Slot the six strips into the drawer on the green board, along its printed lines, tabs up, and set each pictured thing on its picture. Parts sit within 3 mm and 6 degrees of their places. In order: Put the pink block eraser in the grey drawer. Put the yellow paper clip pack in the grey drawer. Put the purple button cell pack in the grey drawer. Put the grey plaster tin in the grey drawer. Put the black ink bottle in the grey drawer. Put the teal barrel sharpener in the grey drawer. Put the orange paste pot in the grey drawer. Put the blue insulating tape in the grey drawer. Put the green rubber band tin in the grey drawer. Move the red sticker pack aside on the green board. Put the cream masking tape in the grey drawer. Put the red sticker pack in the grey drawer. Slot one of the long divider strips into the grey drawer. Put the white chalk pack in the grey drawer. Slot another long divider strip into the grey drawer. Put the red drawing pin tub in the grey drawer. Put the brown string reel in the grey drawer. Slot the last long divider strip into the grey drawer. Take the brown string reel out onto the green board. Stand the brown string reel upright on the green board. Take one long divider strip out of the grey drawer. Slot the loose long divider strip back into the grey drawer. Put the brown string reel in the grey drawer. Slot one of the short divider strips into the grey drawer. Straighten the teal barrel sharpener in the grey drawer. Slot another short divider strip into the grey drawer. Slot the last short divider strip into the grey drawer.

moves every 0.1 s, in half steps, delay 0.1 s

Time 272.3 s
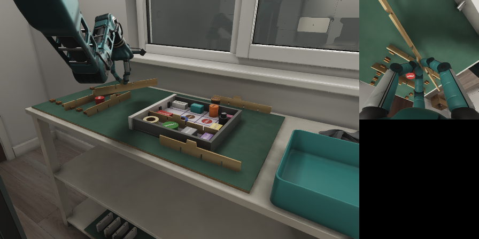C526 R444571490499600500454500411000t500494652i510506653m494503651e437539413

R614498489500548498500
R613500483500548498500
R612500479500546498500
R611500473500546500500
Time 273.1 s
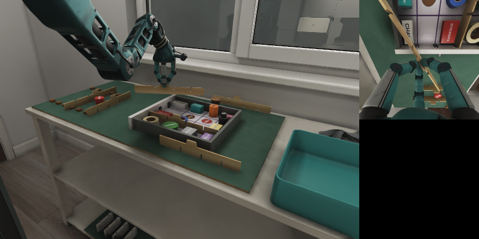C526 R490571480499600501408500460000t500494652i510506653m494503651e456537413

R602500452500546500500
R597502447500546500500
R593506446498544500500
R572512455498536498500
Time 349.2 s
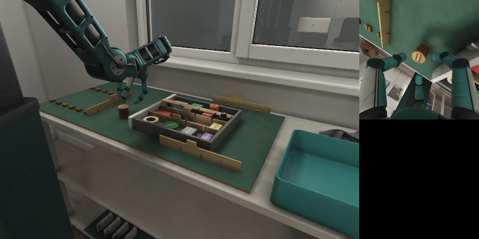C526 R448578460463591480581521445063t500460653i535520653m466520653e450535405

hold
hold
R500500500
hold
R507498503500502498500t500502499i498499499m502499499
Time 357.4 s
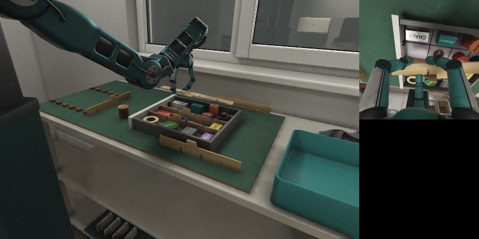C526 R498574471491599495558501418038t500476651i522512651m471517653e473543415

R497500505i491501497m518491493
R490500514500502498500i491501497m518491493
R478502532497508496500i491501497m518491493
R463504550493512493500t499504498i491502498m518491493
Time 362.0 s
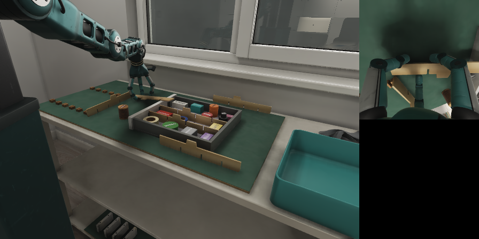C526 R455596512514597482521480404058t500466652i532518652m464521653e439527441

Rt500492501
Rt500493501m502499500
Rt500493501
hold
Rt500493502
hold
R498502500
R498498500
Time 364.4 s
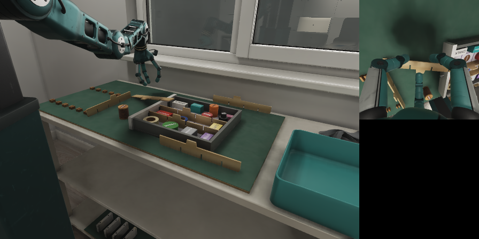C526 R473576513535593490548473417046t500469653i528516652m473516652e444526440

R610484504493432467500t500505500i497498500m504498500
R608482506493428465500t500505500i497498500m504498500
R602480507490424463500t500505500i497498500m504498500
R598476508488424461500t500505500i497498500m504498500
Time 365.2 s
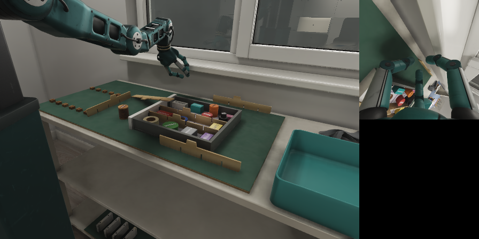C526 R510567516565569531574433493027t500481653i521512652m481511652e458523437

R555476500479424465500t500505500i497498500m504498500
R548482497477424465500t500505500i497498500m504498500
R542486494475424467500t500505500i498499501m504498500
R539492492473426468500t500505500i499500502m504498500
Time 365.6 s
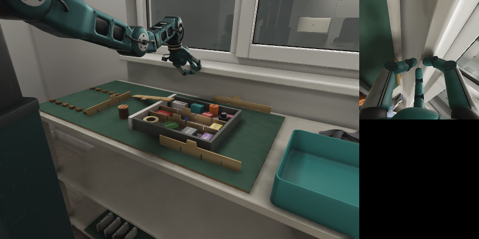C526 R519563516557561555546421539014t500488653i514508650m485509652e463524434

R536500486471426468500t500505500i500500502m504498500
R534506481469426468500t500505500i499500502m504498500
R530512473467426471500t500505500i498499502m503498501
R527516468465426471500i497498501m503498501
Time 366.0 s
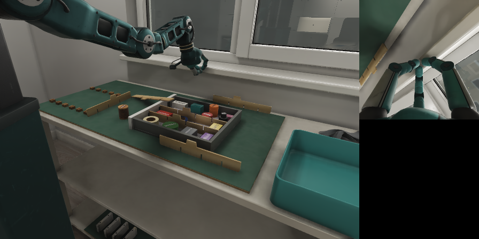C526 R525564512538564567500427569005t500493653i513507653m490506652e468524431

R524520458465426471500i495497500m504498500
R523524450464426473500i495497499m505497499
R525528440462428475500i495497499m505497499
R528528433460428476500i495497499
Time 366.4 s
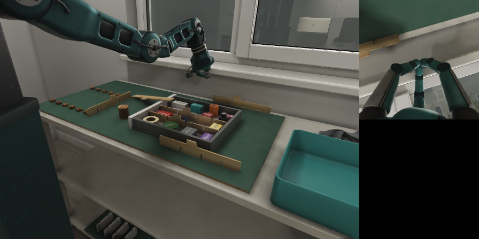C526 R530569502516576564450450571000t500494654i509505653m492505654e473527426

R531530421458428476500t500504498i497498498m504497498
R534526414456428478500t500506497i495497497m507496496
R534524406457430480500
R538518401457432482500i495497497
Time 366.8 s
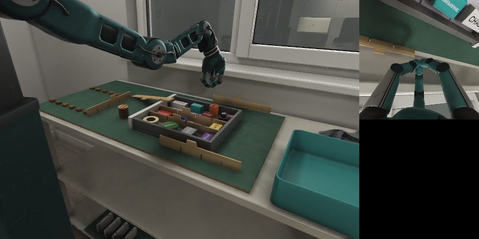C526 R537575485501590543414479546000t500494653i508505653m493504653e477531420

R539516397455436484500
R539514399457438486500t500505497m506497496
R538514403460444488500
R535512410462450491500
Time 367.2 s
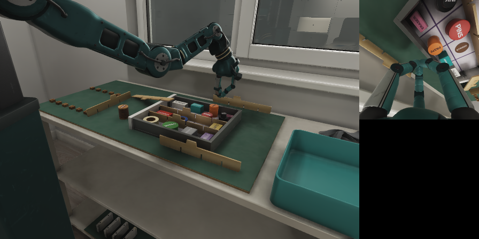C526 R545578463498599514400497508000t500494653i508504653m493504653e480535414

R527508435473464494500t500504497m505497497
R516508461483478496500
R506506483
hold
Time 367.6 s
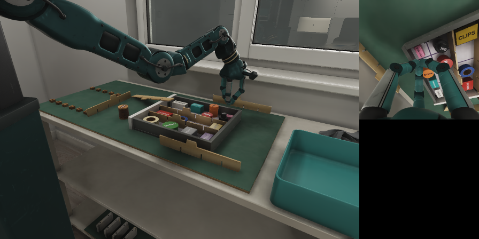C526 R549580453500600500400500490000t500493652i508504652m493504653e482537411

Rt500504498
hold
R500500502
R500506500i496498498m504498497
R502514500
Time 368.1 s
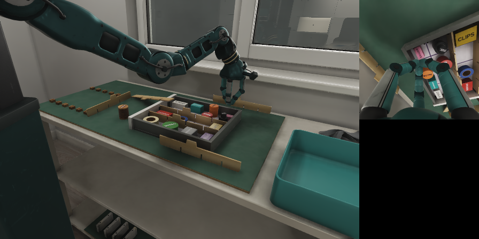C526 R549580453500600500400500491000t500493652i508504652m493504653e482537411

R502528498
R502536498
R502540498
R502536498
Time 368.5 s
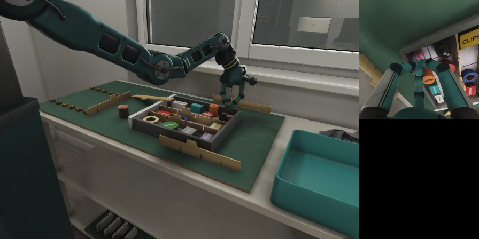C526 R549587453500600500400500491000t500493652i508504652m492504652e481538410

R502526498
R500518498
R502510500
R500506500t500503498
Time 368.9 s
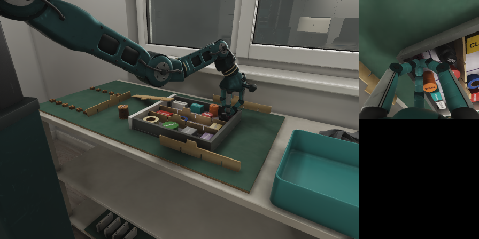C526 R550591453500600500400500491000t500493652i508504652m492504652e481539409

Rt500505497i494497496m507496496
R498502500500502500500t500510495i489494493m512493493
Rt500512494i486492491m515491491
R496502501500502500500t500512494
R496502501500502500500t500512494
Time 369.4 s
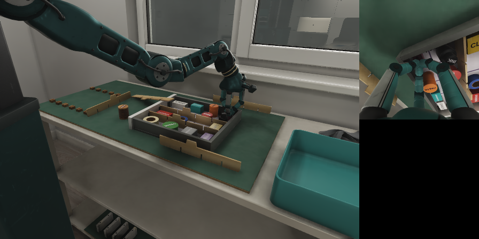C526 R550591453500600500400500492000t500494652i507504652m494504652e481539410

R496502499
R496502501500502500500
R498500500t500513494m515491491
R498494500
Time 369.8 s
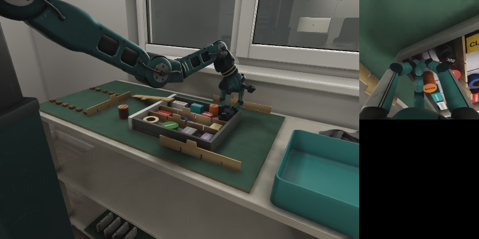C526 R549591453501600500400501493000t500494652i507504652m494504652e480540410

R500484500t500512493m514492491
R500468500t500506497i495497497m507496496
R500456500t500504498i497498499m504498498
R500460500t500504498
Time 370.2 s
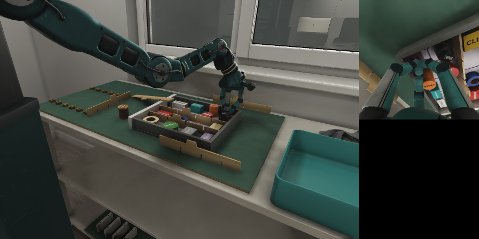C526 R549587453501600500400501493000t500494653i507504652m493504653e481539410

R500472502i497498498
R500488500t500504497
hold
R500500500t500504498
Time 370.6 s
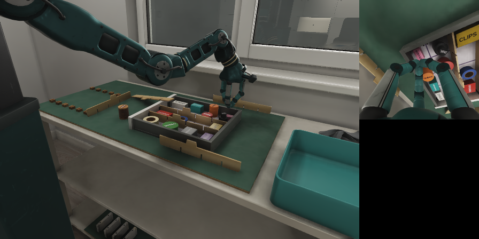C526 R549582453501600500400501493000t500493653i508504652m493504653e481538410

Rt500504498m504498497
R500500500
R500506500
R502514500m504498498
R502528498t500503498
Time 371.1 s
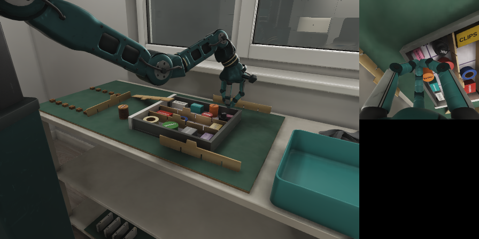C526 R549583453501600500400501493000t500493653i508504652m493504652e481538410

R504536497
R502536498
R502526500
R500518500
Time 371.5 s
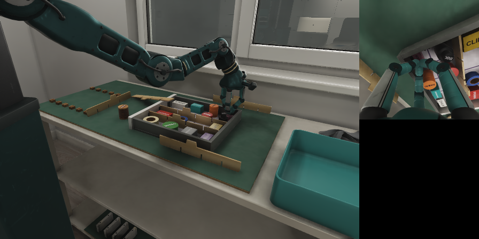C526 R549590452500600500400500493000t500493652i508504652m493504652e481539410

R500508500
R500504500
Rt500506497i494497497m506496497
Rt500510495i489494494m512493493
R498502500t500512494i486492492m514492491
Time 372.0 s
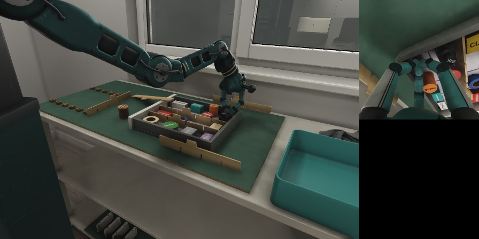C526 R549591452501600500400501493000t500494652i507504652m493504652e481539409

Rt500512494m514492491
R496502501t500512494m514492491
R494502501
R494502501t500513494
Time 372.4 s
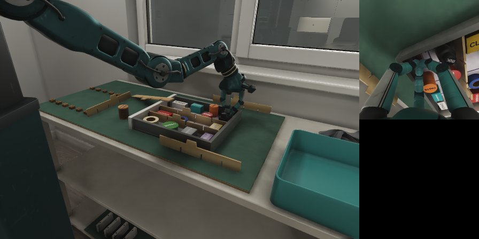C526 R549591452501600500400501493000t500494652i506504652m494504652e480540409

Rm515491491
R496502501
R498500500
R498496500
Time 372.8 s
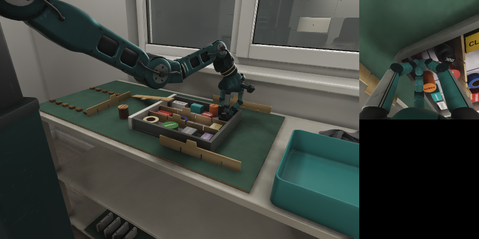C526 R548591452501600500400501493000t500494653i507504652m494504652e480541409

R498484500t500510495i490494494m511494493
R500470500t500504498i497498498m504497498
R500458500
R500452500i497498498
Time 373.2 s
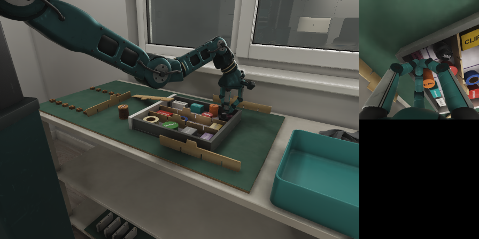C526 R548586452501600500400501493000t500493653i508504652m493504653e480540410

R500460500
R502472500t500504497
R500488500m504497497
hold
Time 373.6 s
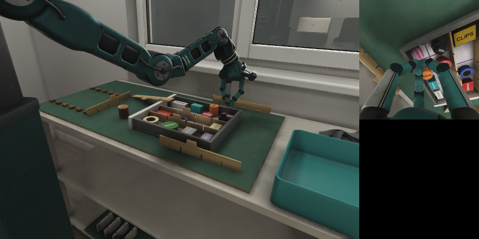C526 R548580452501600500400501493000t500493653i508504652m493504653e481538410

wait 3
Rt500504498
Re500490498
Re498484498
R500502500m504498498e497478496
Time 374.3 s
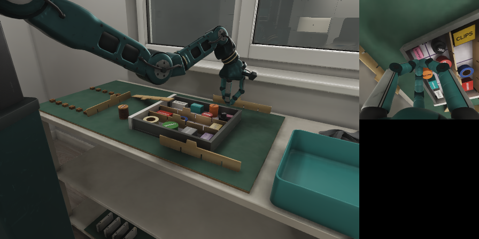C526 R548579453501600500400501493000t500493653i507504652m493504653e481536410

Re497478496
Re497472496
Re497468496
Re497466496
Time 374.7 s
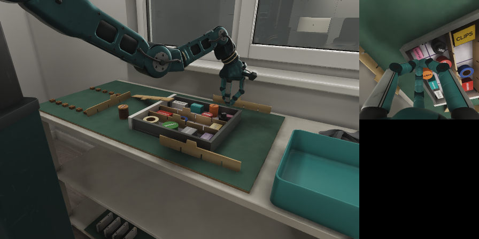C526 R548580453500600500400500493000t500493653i507504652m493504653e480531410

Re497464496
Re498460498
Rt500503498e500458498
Re500458500
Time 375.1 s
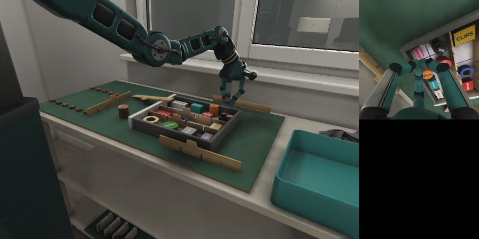C526 R548580453500600500400500493000t500493653i507504652m493504653e480522409

Re502460500
R500498500m503498498e502462502
Re502464502
Re502468502
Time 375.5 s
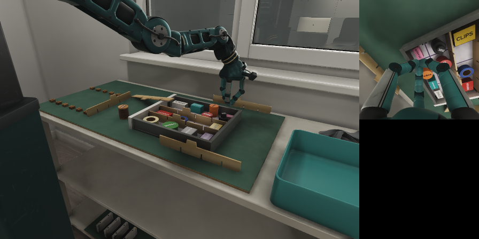C526 R548580452500600500400500493000t500493652i507504652m493504652e480514409

hold
R500498500e502484502
hold
hold
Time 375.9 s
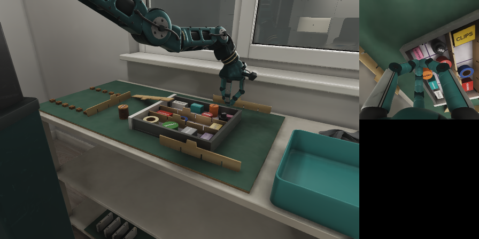C526 R548579452501600500400501493000t500493652i507504652m493504652e480510410

hold
Rt500504498
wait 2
R495498505t500501499i499499499m501499499
R487498510501496496500t500493500i505503500m494503500
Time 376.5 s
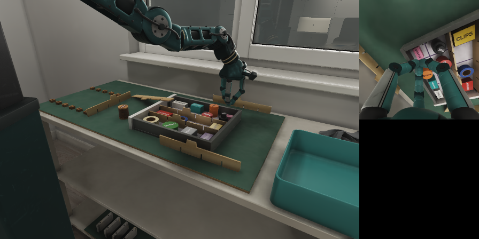C526 R548579453501600500400501493000t500492652i507504652m493504652e480511410

R468498527502490490500t500485500i510506500m488507500
R444498543503484481500t500486500i511506500m488507500
R423496556504478475500
R408496560504474471500i504502501m497502501
